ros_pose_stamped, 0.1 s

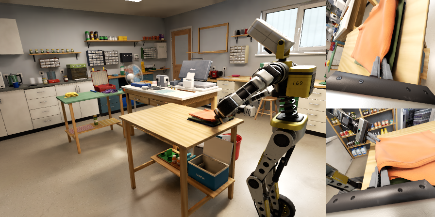R 380 -100 52, 12 95 -29, 99 -13 0, 4. L 404 109 60, 62 -55 -56, -63 8 -77, 6. Base. Camera -259 1358 549, 67 -69 -27, -72 -69 -5
right_pose: {position: {x: 0.3795, y: -0.1000, z: 0.0517}, orientation: {x: -0.602, y: -0.530, z: -0.448, w: 0.395}}
right_gripper: {position: 0.0044}
left_pose: {position: {x: 0.4035, y: 0.1089, z: 0.0598}, orientation: {x: -0.504, y: 0.726, z: -0.454, w: 0.110}}
left_gripper: {position: 0.0061}
base: {forward: 0.0000, left: 0.0000, turn_left: 0.000}

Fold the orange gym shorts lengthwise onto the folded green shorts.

right_pose: {position: {x: 0.3837, y: -0.1004, z: 0.0563}, orientation: {x: -0.602, y: -0.533, z: -0.445, w: 0.394}}
right_gripper: {position: 0.0012}
left_pose: {position: {x: 0.4070, y: 0.1078, z: 0.0650}, orientation: {x: -0.504, y: 0.727, z: -0.454, w: 0.110}}
left_gripper: {position: 0.0056}
base: {forward: -0.0001, left: 0.0000, turn_left: 0.000}
